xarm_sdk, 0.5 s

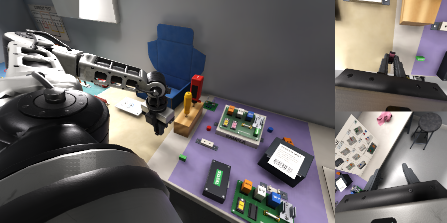R 368 -408 1246, 55 -23 -81, -37 -93 1, 60. L 280 429 909, 5 5 -100, 33 -94 -3, 15. Base. Head 57 40. Camera 86 71 1344, 42 64 -64, 84 -55 0
right.set_servo_cartesian([367.5, -408.2, 1246.3, 179.6, -36.3, -21.7])
right.set_gripper_position(460)
left.set_servo_cartesian([279.6, 429.2, 909.1, -178.1, -3.6, 19.3])
left.set_gripper_position(113)
base.move(0.0, 0.0, 0.0)
head.move(57.0, 40.1)

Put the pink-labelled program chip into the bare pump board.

right.set_servo_cartesian([367.2, -408.3, 1246.4, 179.6, -36.3, -21.7])
left.set_servo_cartesian([336.2, 346.9, 908.8, -169.9, -8.5, -25.0])
left.set_gripper_position(0)
base.move(0.0, 0.1, 0.0)
